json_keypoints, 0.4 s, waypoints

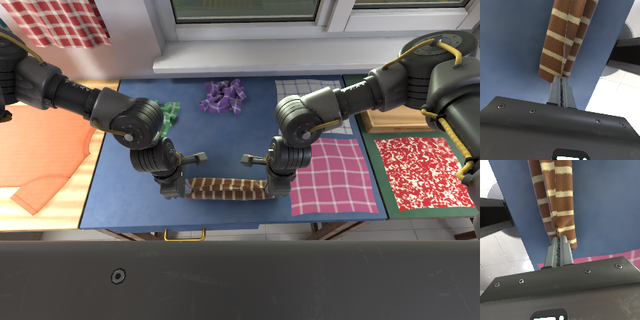R 370 -86 823, 0 11 -99, 100 5 1, 3. L 365 155 825, 1 -14 -99, -100 -5 0, 2. Base. Head 0 62. Camera 115 0 1473, 47 0 -88, 0 -100 0
{"right": {"points": [369.5, -98.5, 942.3, 358.2, -86.4, 822.9, 381.5, -85.2, 823.1]}, "left": {"points": [364.2, 172.0, 943.8, 354.6, 154.3, 825.0, 376.4, 155.5, 825.0]}, "base": [0.0, 0.0, 0.000], "head": [-0.001, 1.081]}

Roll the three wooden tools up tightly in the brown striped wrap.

{"right": {"points": [366.2, -99.2, 942.1, 350.3, -87.3, 822.6, 382.7, -85.5, 822.9]}, "left": {"points": [360.7, 171.9, 943.7, 346.1, 154.0, 824.9, 377.8, 155.7, 824.9]}, "head": [-0.004, 1.082]}
